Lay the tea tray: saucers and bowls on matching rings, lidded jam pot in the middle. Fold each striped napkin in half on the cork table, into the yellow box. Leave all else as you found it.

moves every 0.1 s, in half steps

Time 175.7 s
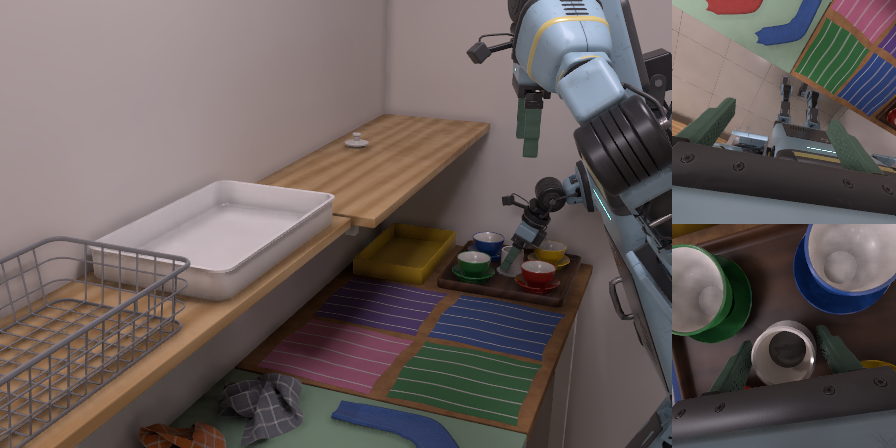C519 R612703757461591517539500592074e704629732 L574579566500600500511500599110e590562501

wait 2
R500498500
R500492500
R502480500e503500496
R502470498e509498493
R502462498e509496493
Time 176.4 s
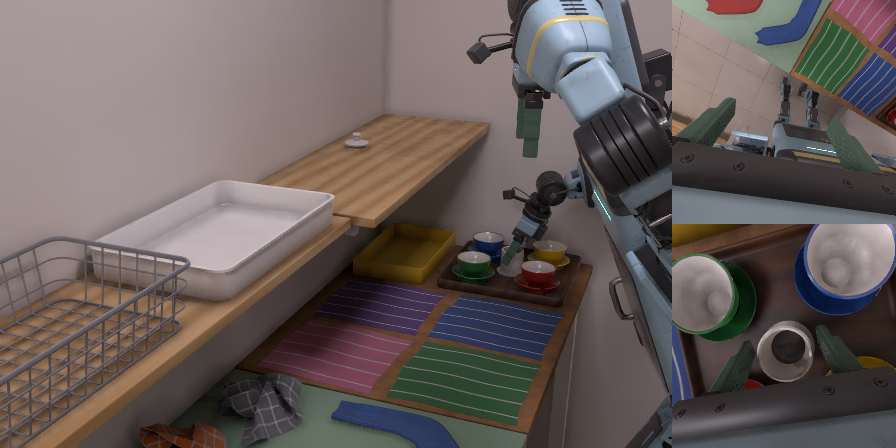C519 R612698757461590517539500592074e705629731 L574579566500600500511500599110e590562501

R502458498e507492495
R499454494e504488498
R494450487500498498500e502490500
R486442469498498496500e495488507
R476430455497496494500e486486516
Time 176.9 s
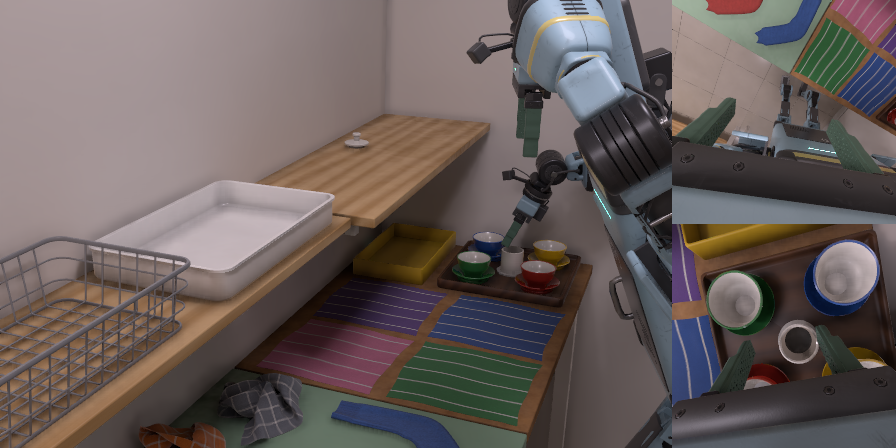C519 R610683752462591516538500593074e706626731 L574579566499600500511500599110e590561501

R473428447497494492500e475486523
R473428445497494492500e467488526
R473426443497494494500e461492527
R473424443497494494496e451490530
R471422445497496494500e444488535
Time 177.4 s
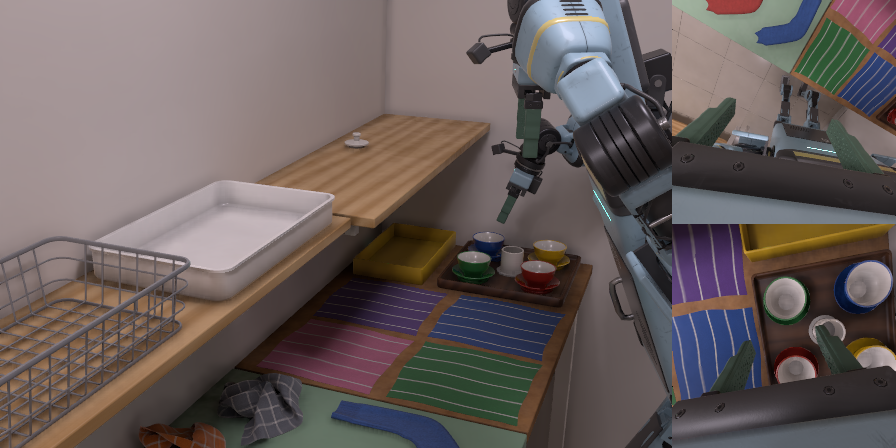C519 R603662737468594512533499594070e697623738 L574579566500600500511500599110e589562501

R471422447497498494494e440488538
R471422449498500496500e430482535
R473424449498500496496e426482534
R473422449498500496500
R471420449500500496497
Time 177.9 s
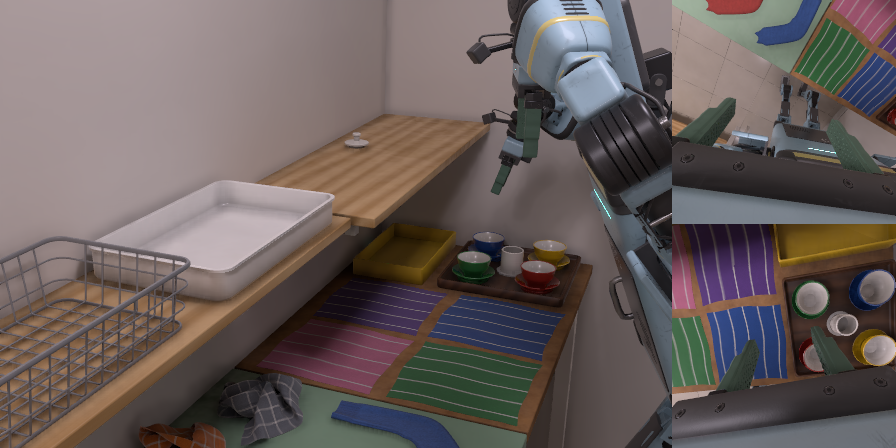C519 R595640723471595510533500594060e678618747 L574579566500600500511500599110e590561501

R472422451
R468420456
R464418466500504502500
R457418475500506504500
R451416482501506506500
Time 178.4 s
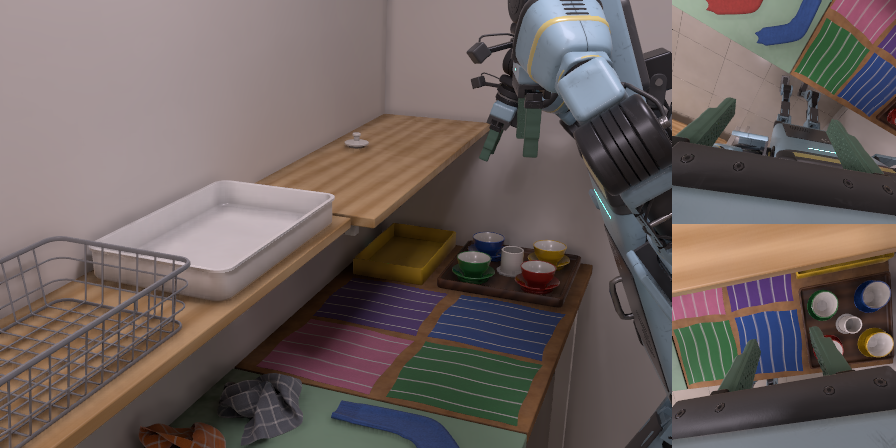C519 R585617714470595512536500593060e651608751 L574579566500600500511500599110e590561501

R448418486503506508500e426456489
R443430495503506508500e438454486
R436444506503506508500e450460484
R424470520503504506500e456474485
R413490531502504504500e458486487
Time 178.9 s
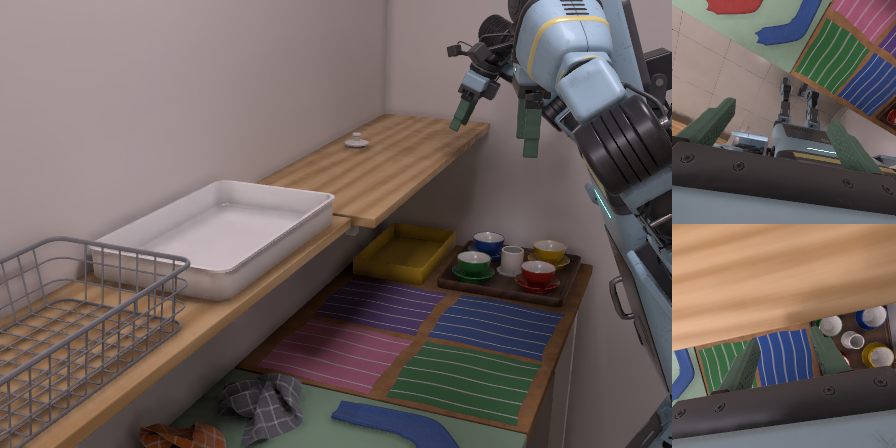C519 R567603715465592516540500592060e634598747 L574579566500600500511500599110e590561501

R408498538500504504500
R408500540502504504500
R408502538502504504500
R406500538502504504500
R406500540502504504500
